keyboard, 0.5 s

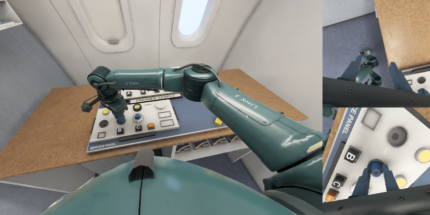R -192 399 305, 0 100 0, -83 0 56, 29. L -461 271 73, 0 100 0, 28 0 96, 60. Base. Head -7 47. Camera 467, 0 73 68, 100 0 0

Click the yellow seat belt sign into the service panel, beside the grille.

R> d13 r21 z11
